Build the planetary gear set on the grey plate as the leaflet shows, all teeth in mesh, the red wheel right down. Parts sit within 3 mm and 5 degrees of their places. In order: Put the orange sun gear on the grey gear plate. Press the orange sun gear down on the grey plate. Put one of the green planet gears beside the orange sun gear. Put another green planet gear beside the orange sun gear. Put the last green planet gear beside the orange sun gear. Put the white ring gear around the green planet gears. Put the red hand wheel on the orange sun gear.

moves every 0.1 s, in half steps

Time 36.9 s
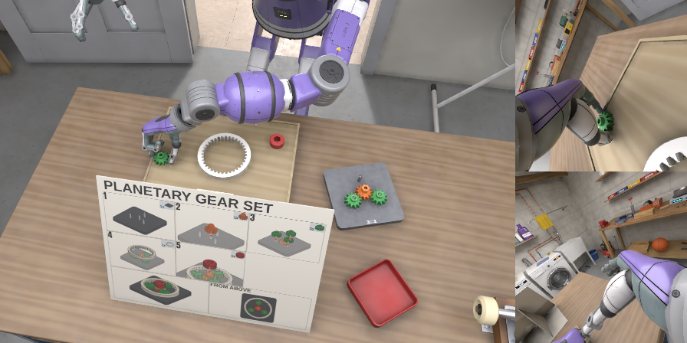C559 R415660437519553418403500477096t515488623i521606624m504606625r487607622e391675532 L438722395483591462591500459024t515481624i515427626m506456574r490460566e538684422

Lt500496500i500507500
Lt500496500i500502499
Lt500495500
Lt500498500i501507499
Lt500493498i501513498m500500499r500500498
Lt501488497i502519496m500500497r500500497
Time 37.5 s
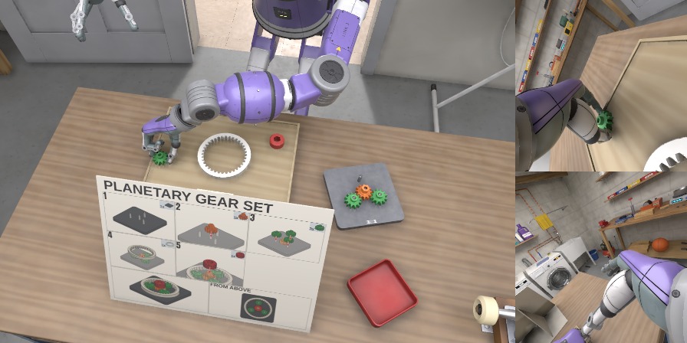C559 R415660437519553418403500477096t515488623i521606624m504606625r487607622e391675532 L438722395483591462591500459020t515477625i515428626m506456574r490460566e538684422

L502494499t501486496i503520495
L501478497t501487497m500500497r500500497
L504462499m500500497r500500497
L511454501500498500500t501489498i501512497m500500497
L532458496500494500500t501495499i500502499m500500497r500500497e534476487
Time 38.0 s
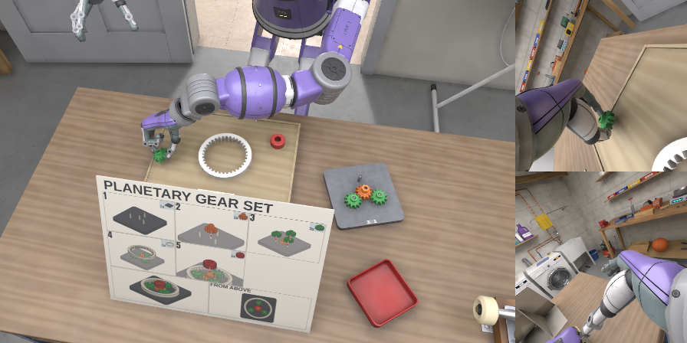C559 R415660437519553418403500477096t515488623i521606624m504606625r487607622e391675532 L439716395483591462592500460013t515474624i516437624m506456569r490460561e539681421

L566462491500490500500t501497500i500501500m500500497e567478480
L599470486500486500500m500500497r500499498
L619478484500482500500t500495499i500504499m500499498
L625484484502478499500t500494499i500506499m500499498r500499498
L629488483502476499500t500492498i500507498m500499498r500499498
